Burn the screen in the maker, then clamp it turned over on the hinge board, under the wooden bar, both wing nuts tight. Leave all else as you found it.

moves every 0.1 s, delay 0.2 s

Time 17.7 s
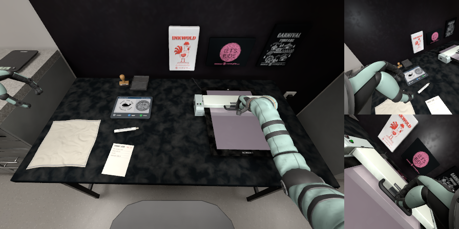C552 R585648377500598518501482598000t512534604i517541605m503545606e588608273 L404574321551586499500499400038t513486605i518435606m504436605e365546227 E500548

L510508508495497486500t501488498i500510499m500505500
L509507507491496490500t500499500i500502500m500502500
L507506506487495493500t500492499i500506499m500504499
L506506506485493494500t499505501i500496500m500499500
L506506505485493494500
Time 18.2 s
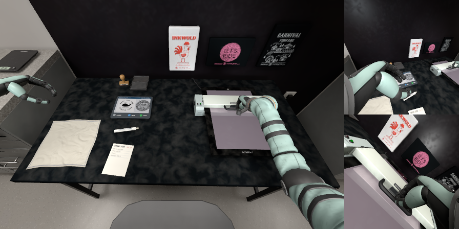C552 R585648377500598518501482598000t512534604i517541605m503545606e588608273 L409579326573568496503491400023t513477603i518443605m504440605e365549233 E500548

L506506505485493494500
L506507505485493494500
L506507505485494494500
L506507505485494494500
L507507504485494494500
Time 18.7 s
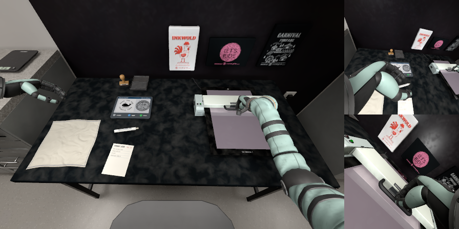C552 R585648377500598518501482598000t512534604i517541605m503544606e587608273 L412583330582556488513461409030t512482604i518439605m504439605e365545241 E500548

L506506504484494494500
L506506505484493494500
L507507505485493494500
L507507504485494494500
L506507504485494494500
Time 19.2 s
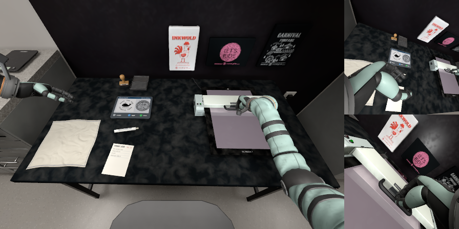C552 R585648376500598518501482598000t512534604i517541605m503544606e588608273 L415587333590540483516434427030t512482604i518439605m504439605e366550249 E500548

L506507504485494494500
L506507504485494495500
L506507504485493495500
L507507504485493494500
L507507504485494494500
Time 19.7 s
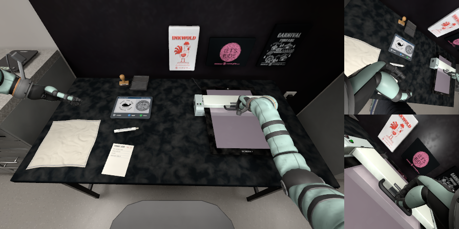C552 R585648376500598518501482598000t512534604i517541605m503544606e588608272 L418592335596524485514414451030t512482604i518439605m504439605e368555256 E500548

L506507504485494494500
L507507504485494494500
L507507504485493494500
L506507503485493494500e506515509
L506506503486494494500e507518508
